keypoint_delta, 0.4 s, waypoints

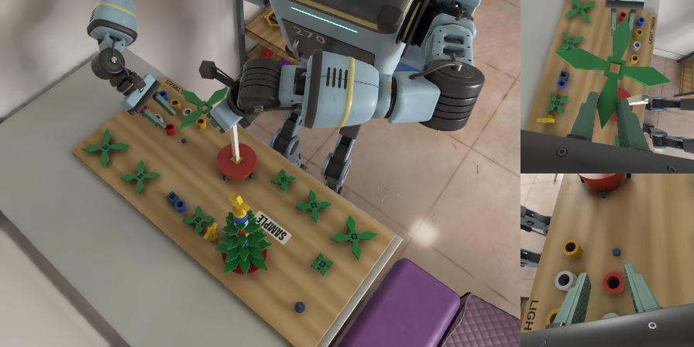R -275 936 728, 62 72 -30, -44 1 -90, 43. L -87 690 539, -42 84 34, 64 1 77, 24. Base. Camera 1007, 0 86 50, 100 1 0

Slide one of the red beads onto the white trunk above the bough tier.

R500538495501498503502498502 L543500526499505485513505503 B500500500
